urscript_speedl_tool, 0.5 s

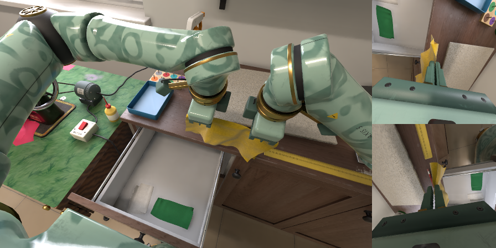R 169 330 240, 11 96 26, -34 28 -90, 6. L 52 329 285, 10 95 31, 31 -32 90, 2. Base. Head 20 52. Camera 1272, 0 79 62, 100 0 0

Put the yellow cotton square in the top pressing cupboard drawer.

speedl(in_tool([-0.001, 0.000, 0.000, 0.00, 0.00, 0.00]), a=5) # right
rq_move(238) # right
speedl(in_tool([0.000, -0.001, 0.001, 0.00, 0.00, 0.00]), a=5) # left
rq_move(253) # left
set_base([-0.019, 0.171, -0.003])
set_head([0.00, 0.00])
